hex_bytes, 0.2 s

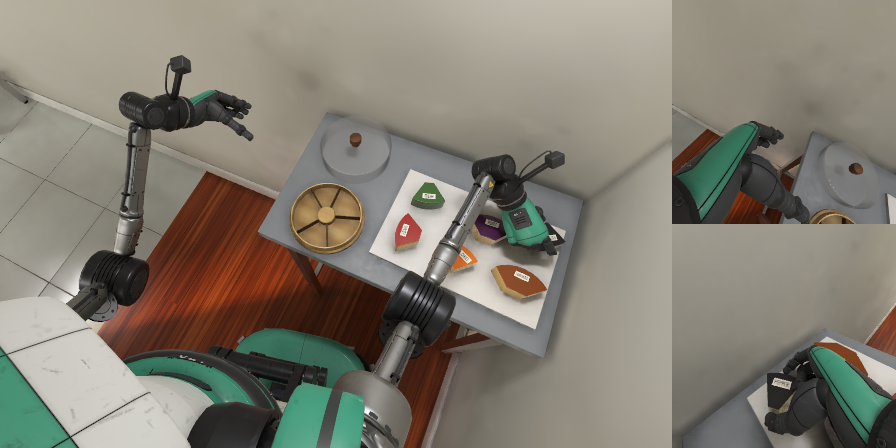R 422 773 278, 65 76 6, 9 0 -100, 41, tips 15 8 124, 15 85 125, 7 43 74, -10 40 66, -21 38 60. L -240 636 513, 74 68 -4, 23 -31 -92, 96, tips 15 12 123, 21 -106 124, 4 -106 125, -13 -107 122, -28 -104 102. Base. Camera 819, -6 92 38, 100 6 0

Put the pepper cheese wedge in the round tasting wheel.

800800800800800800A1780083D8008007C18008008008008008008007FC80F7FF800800800800800800000800800800800800800800800800800800800800800800800800800
